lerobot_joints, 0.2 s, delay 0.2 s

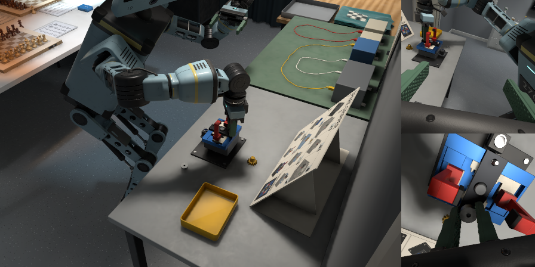R joints -25 126 60 86 -71 89 8, 554 -394 105, 0 0 -100, -33 95 0, 22. L joints 91 23 -20 102 -62 86 -30, 462 67 261, -27 -94 -21, -96 27 4, 110. Torso joints 325. Base. Camera 611 -1292 870, -14 74 -66, 98 18 0
{"right_j1.pos": -24.9, "right_j2.pos": 125.9, "right_j3.pos": 59.8, "right_j4.pos": 86.0, "right_j5.pos": -71.3, "right_j6.pos": 88.7, "right_j7.pos": 7.6, "right_grip.pos": 20, "left_j1.pos": 90.5, "left_j2.pos": 23.1, "left_j3.pos": -20.2, "left_j4.pos": 101.7, "left_j5.pos": -62.0, "left_j6.pos": 85.5, "left_j7.pos": -30.0, "left_grip.pos": 100, "t1.pos": 325.0, "forward.pos": 0.0, "left.pos": 0.0, "turn_left.pos": 0.0}

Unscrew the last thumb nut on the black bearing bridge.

{"right_j1.pos": -28.2, "right_j2.pos": 125.1, "right_j3.pos": 64.7, "right_j4.pos": 85.6, "right_j5.pos": -73.3, "right_j6.pos": 90.8, "right_j7.pos": -41.2, "right_grip.pos": 13, "left_j1.pos": 90.5, "left_j2.pos": 23.1, "left_j3.pos": -20.2, "left_j4.pos": 101.7, "left_j5.pos": -61.9, "left_j6.pos": 85.5, "left_j7.pos": -30.0, "left_grip.pos": 100, "t1.pos": 324.9, "forward.pos": -0.2, "left.pos": 0.1, "turn_left.pos": 0.0}
